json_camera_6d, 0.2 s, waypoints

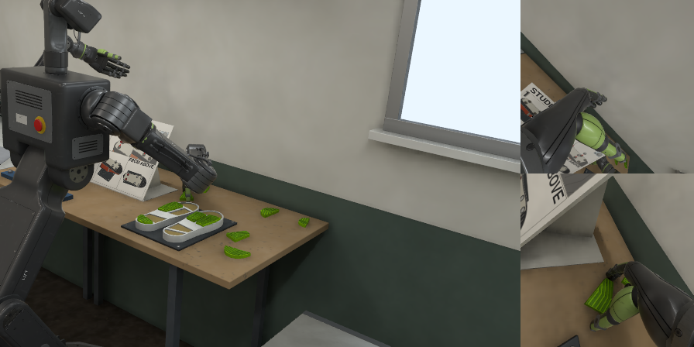R -277 80 2103, -9 95 31, -17 -32 93, 90, tips 15 -6 125, 24 100 125, 6 99 125, -10 40 66, -21 39 59. L -523 -419 2107, 96 28 -7, -3 -14 -99, 96, tips 15 12 123, 21 -106 124, 4 -106 125, -13 -107 122, -28 -104 102. Base. Camera 1545, 9 -95 -30
{"right": {"position": [-0.277, 0.080, 2.103], "rotation": [-0.980, -0.032, -0.194, -0.174, -0.320, 0.931], "gripper": 0.090, "thumb": [0.015, -0.006, 0.125], "index": [0.024, 0.100, 0.125], "middle": [0.006, 0.099, 0.125], "ring": [-0.010, 0.040, 0.066], "little": [-0.021, 0.039, 0.059]}, "left": {"position": [-0.523, -0.419, 2.107], "rotation": [0.287, -0.949, 0.127, -0.029, -0.141, -0.990], "gripper": 0.096, "thumb": [0.015, 0.012, 0.123], "index": [0.021, -0.106, 0.124], "middle": [0.004, -0.106, 0.125], "ring": [-0.013, -0.107, 0.122], "little": [-0.028, -0.104, 0.102]}, "base": [0.000, 0.000, 0.000]}

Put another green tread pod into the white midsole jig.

{"right": {"position": [-0.277, 0.081, 2.103], "rotation": [-0.980, -0.032, -0.194, -0.174, -0.318, 0.932], "gripper": 0.083, "thumb": [0.015, -0.001, 0.124], "index": [0.024, 0.093, 0.125], "middle": [0.006, 0.093, 0.125], "ring": [-0.010, 0.040, 0.065], "little": [-0.021, 0.039, 0.059]}, "left": {"position": [-0.522, -0.419, 2.107], "rotation": [0.288, -0.949, 0.126, -0.029, -0.140, -0.990], "gripper": 0.096, "thumb": [0.015, 0.012, 0.123], "index": [0.021, -0.106, 0.124], "middle": [0.004, -0.106, 0.125], "ring": [-0.013, -0.107, 0.122], "little": [-0.028, -0.104, 0.102]}, "base": [0.000, 0.000, 0.000]}
